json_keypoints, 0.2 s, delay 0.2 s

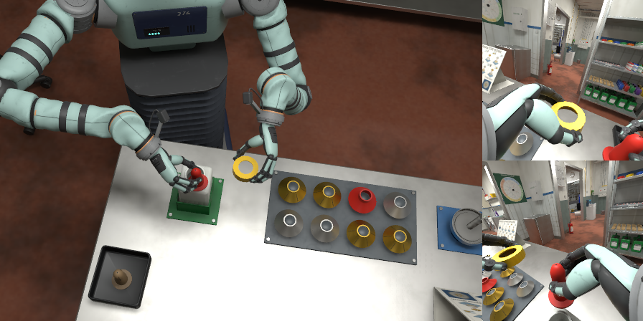R 529 14 1051, 2 80 -60, 100 -2 0, 17, tips 13 23 104, 18 51 105, 3 54 105. L 537 131 1077, 38 -73 -57, -89 -46 0, 53, tips 13 -6 105, 18 -71 105, 4 -72 105. Camera 1024 -19 2186, -41 12 -90, 15 99 5
{"right": {"points": [526.9, -81.4, 1123.1, 510.5, 14.7, 1050.8, 547.2, 13.9, 1050.7], "thumb": [13.0, 23.1, 103.7], "index": [18.2, 51.3, 104.6], "middle": [3.1, 53.5, 104.7]}, "left": {"points": [492.1, 218.2, 1145.9, 504.7, 114.1, 1077.1, 569.8, 147.6, 1077.2], "thumb": [12.8, -6.1, 104.6], "index": [17.6, -71.3, 105.3], "middle": [3.7, -72.4, 105.3]}}

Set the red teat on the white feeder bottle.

{"right": {"points": [472.6, -83.6, 1115.9, 477.6, 12.6, 1043.5, 499.1, 9.0, 1043.5], "thumb": [13.7, 31.1, 101.7], "index": [17.8, 46.2, 103.0], "middle": [3.2, 51.5, 103.6]}, "left": {"points": [491.5, 218.5, 1145.9, 510.9, 117.8, 1077.1, 562.6, 144.5, 1077.3], "thumb": [13.3, -32.1, 100.6], "index": [17.2, -54.5, 103.2], "middle": [4.3, -62.5, 104.1]}}
